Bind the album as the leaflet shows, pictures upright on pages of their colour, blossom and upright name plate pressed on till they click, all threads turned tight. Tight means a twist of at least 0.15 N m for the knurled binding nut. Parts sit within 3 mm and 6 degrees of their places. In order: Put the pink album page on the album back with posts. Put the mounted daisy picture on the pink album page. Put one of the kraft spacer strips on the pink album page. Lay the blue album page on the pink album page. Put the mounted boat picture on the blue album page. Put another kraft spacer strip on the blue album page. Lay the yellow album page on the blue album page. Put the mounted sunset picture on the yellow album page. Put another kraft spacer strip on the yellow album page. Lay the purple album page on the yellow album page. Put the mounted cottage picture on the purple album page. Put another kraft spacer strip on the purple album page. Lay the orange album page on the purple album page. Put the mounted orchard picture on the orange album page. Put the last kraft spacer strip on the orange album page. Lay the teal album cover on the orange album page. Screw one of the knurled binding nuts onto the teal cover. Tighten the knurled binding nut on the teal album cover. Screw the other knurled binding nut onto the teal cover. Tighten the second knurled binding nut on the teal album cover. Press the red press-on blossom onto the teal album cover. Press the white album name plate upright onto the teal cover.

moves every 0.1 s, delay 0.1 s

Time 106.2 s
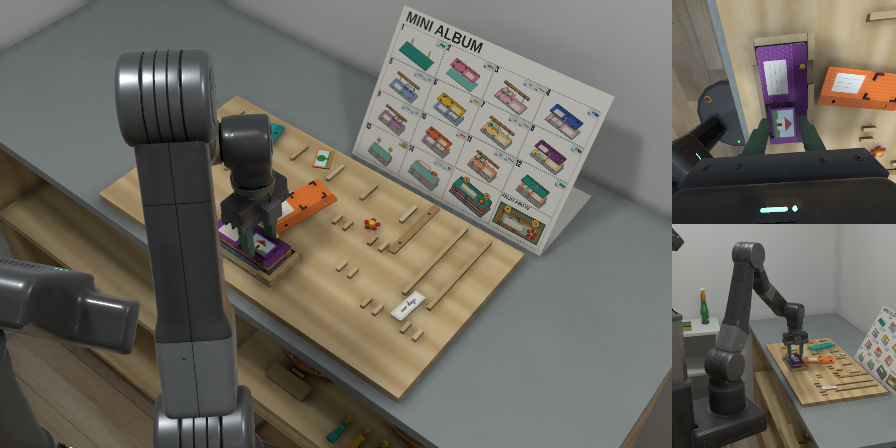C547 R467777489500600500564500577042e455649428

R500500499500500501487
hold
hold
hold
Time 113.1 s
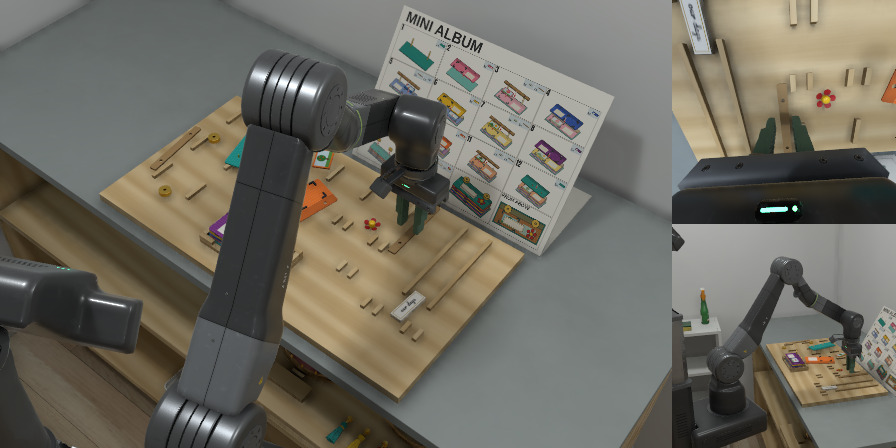C547 R532781502500600500423500564023e488664445

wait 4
R499499499
hold
hold
R499499500
hold
R499500499
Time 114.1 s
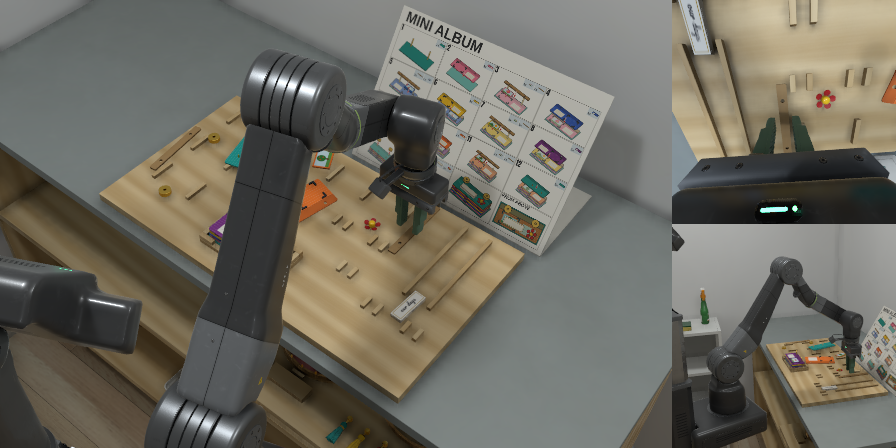C547 R532781502500600500423500564023e487664445

R499504499
R500508499
R500510499
R499509499
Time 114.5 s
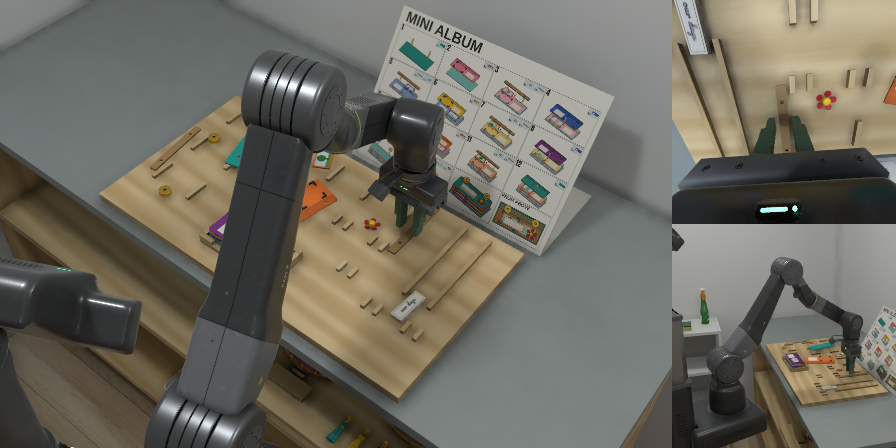C547 R532783502500600500423500564023e488664446

R499507499
R500505500
R500503500
hold
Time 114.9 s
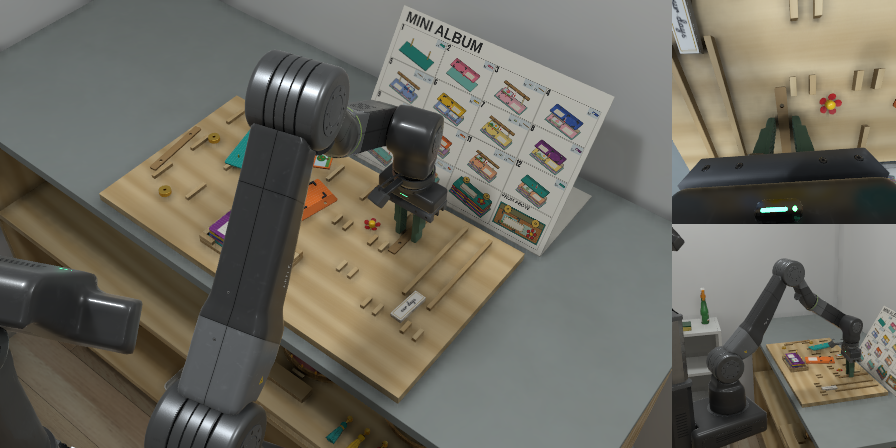C547 R532786502500600500423500564023e488666448

hold
R499499499501500500486
hold
hold
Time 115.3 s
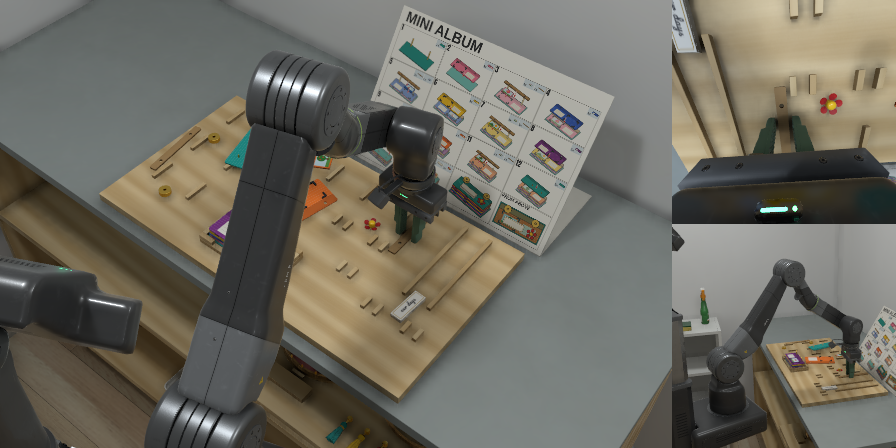C547 R532786502500600500423500564023e488666447

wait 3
R500499499500500500494
hold
R500499499500500500504
hold
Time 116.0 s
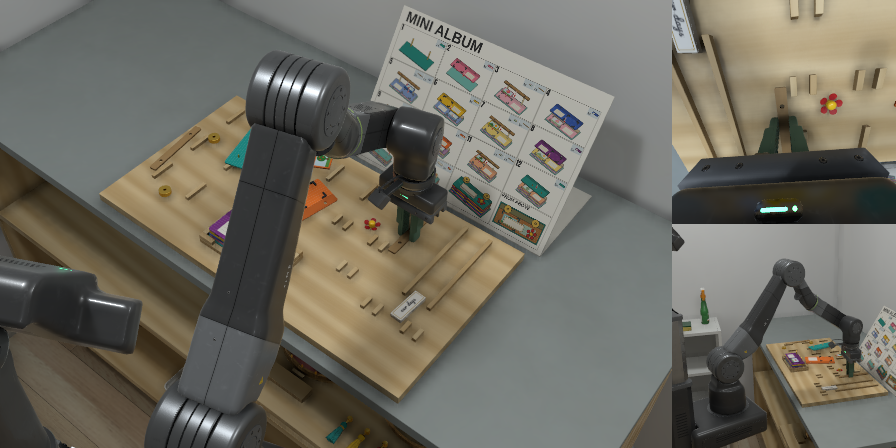C547 R532786502500600500423500564014e489666447

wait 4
R499494499
R499487499
R496473499500502500500
R490463500500507500500
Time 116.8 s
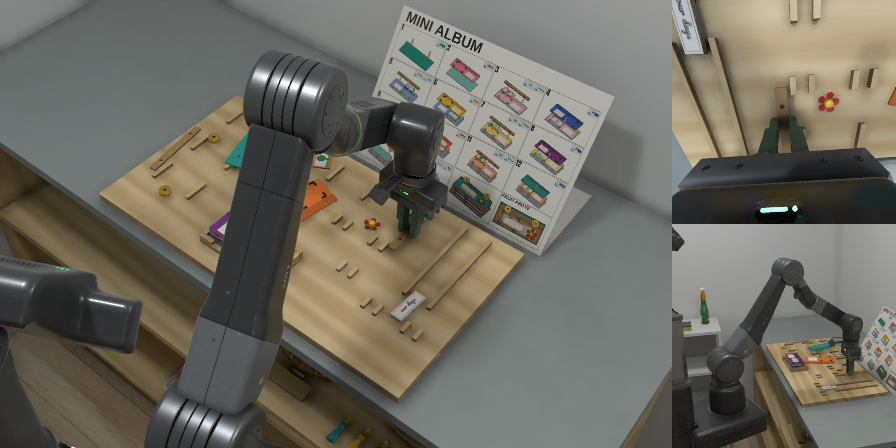C547 R532781502500600500424500565014e487663445

R475466499500516500500
R459477499500525500500
R447488499500533500500
R440496498500539501500
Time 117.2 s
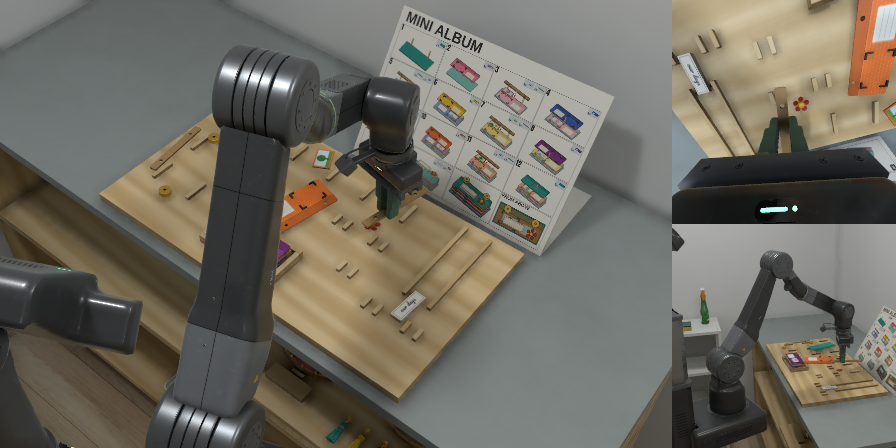C547 R516770502500600500451500587014e477656438

R437499498500541501500
R437500498500541501500
R437499499500541500500
R437499499500541500500
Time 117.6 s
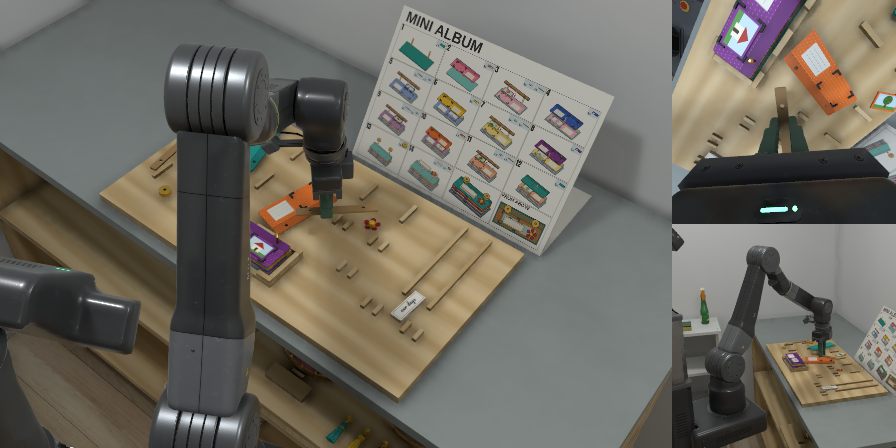C547 R489770501501600500509500600014e464652434

R439499498500540501500
R445500498501537501500
R458499499501528501500
R473499499500518501500
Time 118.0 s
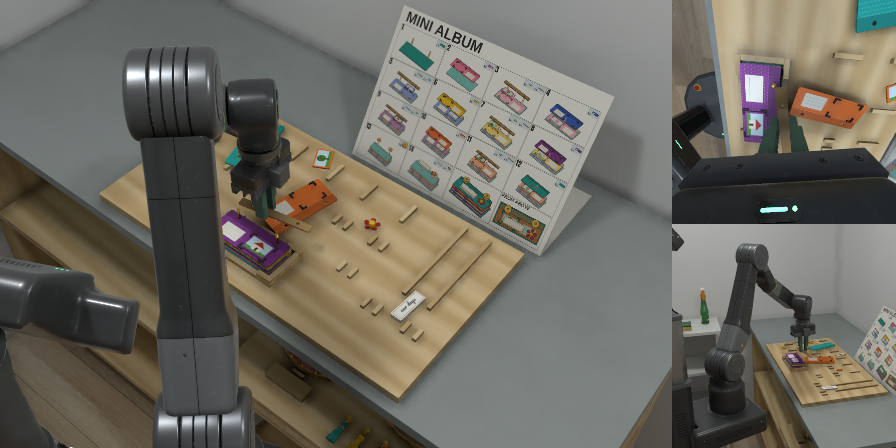C547 R468770501501600500554499584014e456651432

R487500499500510501500
R496500499
hold
hold
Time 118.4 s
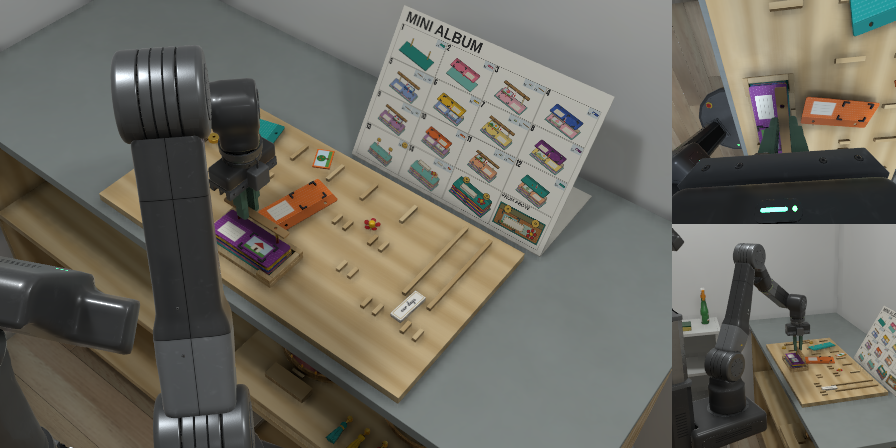C547 R463770501500600500564500577014e453651432

hold
hold
R501499499
hold
R501500499
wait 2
R500501499499500500500
R500504499
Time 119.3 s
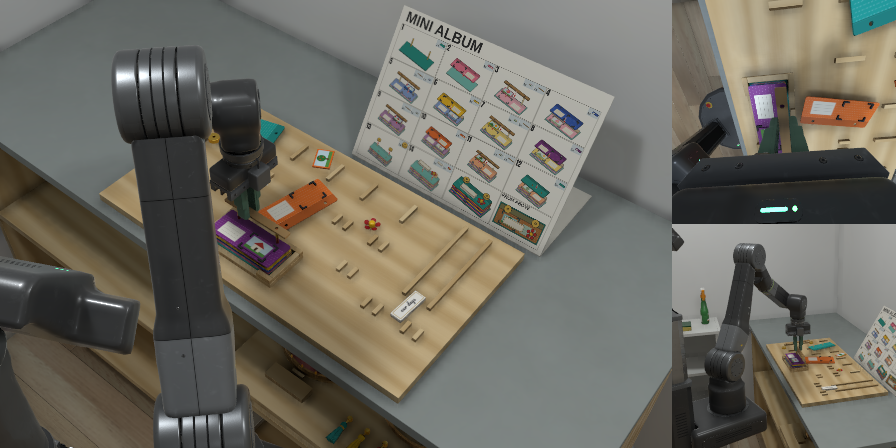C547 R463770501500600500564500577014e453651432

R500505499
R500504499
R500504499
R501505499
